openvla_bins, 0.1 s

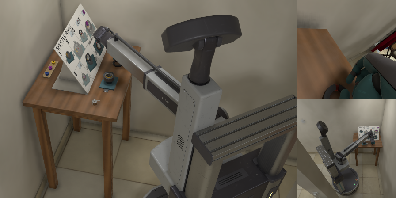R -152 -212 2156, -7 72 69, 97 -12 23, 1, tips 18 33 104, 19 62 105, 6 36 87, -8 31 78, -19 32 71. Base. Camera 1377, 6 -71 -70

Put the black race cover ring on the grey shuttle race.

129 129 129 128 128 127 2 128 128 128 128 128 128 128 128 128 128 128 128 128 128 128 128 128 128
